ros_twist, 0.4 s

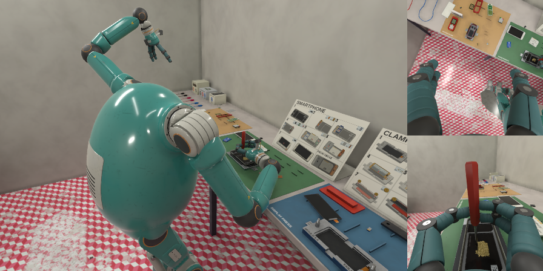R 477 11 93, 21 98 3, 98 -21 -2, 10, tips 0 -15 130, 12 12 130, -12 12 129. L 311 500 477, 42 5 -91, 14 -99 1, 126, tips 0 75 145, 12 -74 147, -12 -74 147. Base. Camera -296 -726 626, 53 74 -42, 81 -59 -2

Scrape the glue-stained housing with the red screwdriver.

right_twist: {linear: {x: -0.005, y: -0.032, z: 0.000}, angular: {x: 0.00, y: 0.00, z: 0.00}}
right_gripper: {position: 0.000}
right_thumb: {thumb_x: 0.000, thumb_y: 0.000, thumb_z: 0.000}
right_index: {index_x: 0.000, index_y: 0.000, index_z: 0.000}
right_middle: {middle_x: 0.000, middle_y: 0.000, middle_z: 0.000}
left_twist: {linear: {x: 0.000, y: 0.000, z: 0.000}, angular: {x: 0.00, y: 0.00, z: 0.00}}
left_gripper: {position: 0.126}
left_thumb: {thumb_x: 0.000, thumb_y: 0.000, thumb_z: 0.000}
left_index: {index_x: 0.000, index_y: 0.000, index_z: 0.000}
left_middle: {middle_x: 0.000, middle_y: 0.000, middle_z: 0.000}
cmd_vel: {linear: {x: 0.000, y: 0.000}, angular: {z: 0.000}}
